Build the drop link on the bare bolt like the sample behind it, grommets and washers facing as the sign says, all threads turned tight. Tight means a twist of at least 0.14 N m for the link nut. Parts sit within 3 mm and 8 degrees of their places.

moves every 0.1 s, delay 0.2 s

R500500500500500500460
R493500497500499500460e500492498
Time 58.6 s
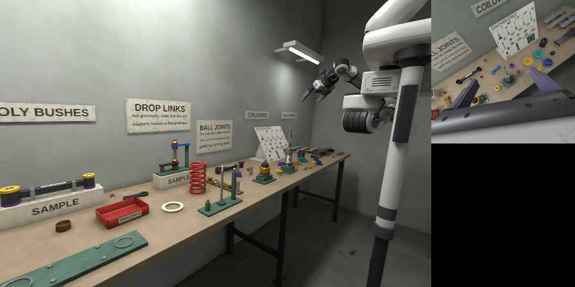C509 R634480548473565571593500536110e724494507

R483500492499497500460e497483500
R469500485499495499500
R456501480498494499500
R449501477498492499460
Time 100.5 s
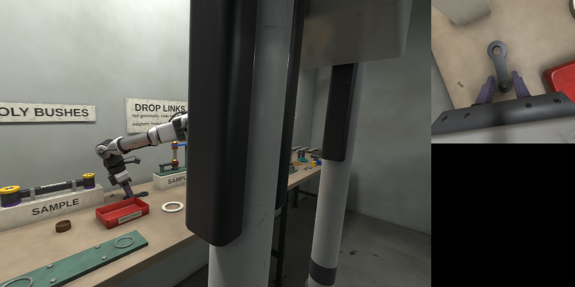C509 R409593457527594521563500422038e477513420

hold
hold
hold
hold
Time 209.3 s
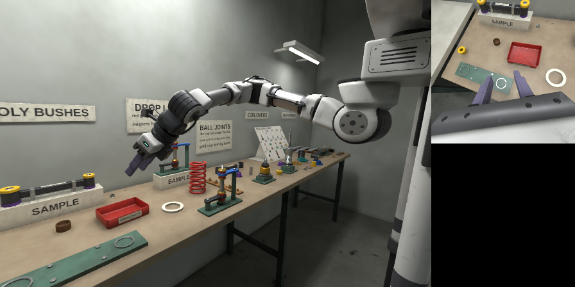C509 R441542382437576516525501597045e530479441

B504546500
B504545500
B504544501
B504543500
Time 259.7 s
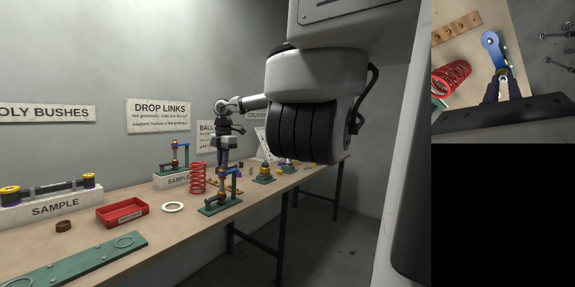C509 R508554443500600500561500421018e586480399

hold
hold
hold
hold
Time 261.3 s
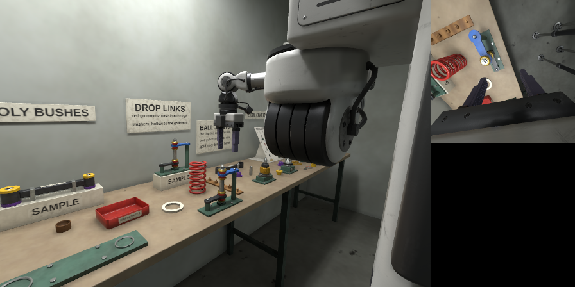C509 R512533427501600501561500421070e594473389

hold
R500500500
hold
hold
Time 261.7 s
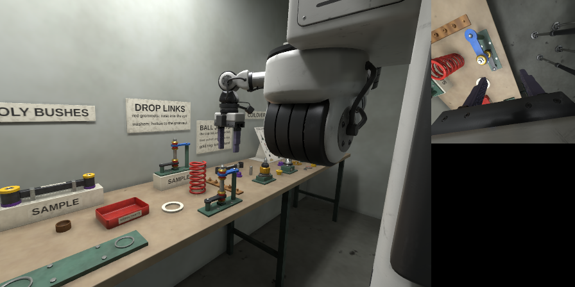C509 R512533426501600500561500421070e594473389

hold
hold
hold
hold
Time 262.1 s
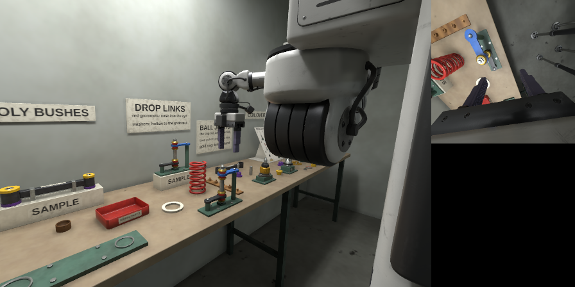C509 R512533426501600500561500421070e594473389

hold
hold
hold
hold
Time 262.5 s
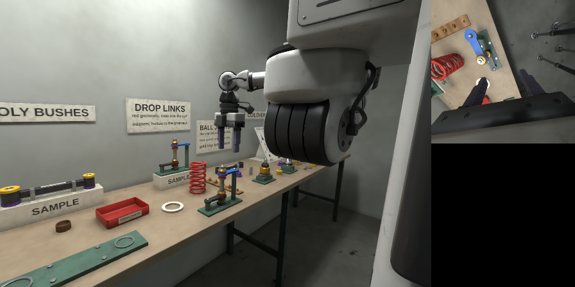C509 R512533426501600500561500421070e594473389

done
